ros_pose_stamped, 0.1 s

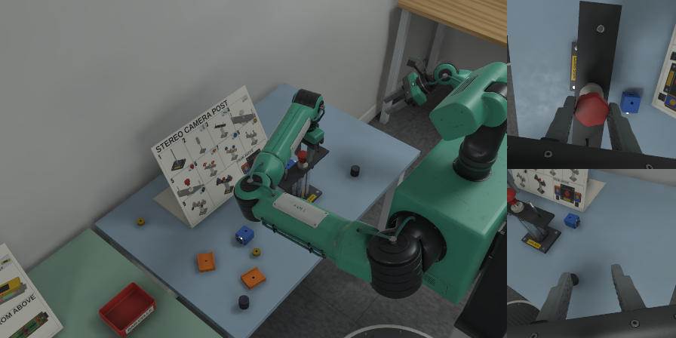R 472 -445 257, 59 45 -67, 61 -79 0, 48. L 573 -124 199, 0 0 -100, 100 -8 0, 38. Base. Camera -154 943 1444, 46 -53 -71, -75 -66 0
right_pose: {position: {x: 0.4721, y: -0.4450, z: 0.2569}, orientation: {x: -0.864, y: -0.295, z: -0.386, w: 0.131}}
right_gripper: {position: 0.0476}
left_pose: {position: {x: 0.5729, y: -0.1238, z: 0.1990}, orientation: {x: -0.735, y: -0.678, z: 0.000, w: 0.000}}
left_gripper: {position: 0.0384}
base: {forward: 0.0000, left: 0.0000, turn_left: 0.000}

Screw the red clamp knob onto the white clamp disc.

right_pose: {position: {x: 0.4721, y: -0.4448, z: 0.2569}, orientation: {x: -0.864, y: -0.295, z: -0.386, w: 0.131}}
left_pose: {position: {x: 0.5719, y: -0.1241, z: 0.1930}, orientation: {x: -0.735, y: -0.678, z: 0.000, w: 0.000}}
left_gripper: {position: 0.0289}
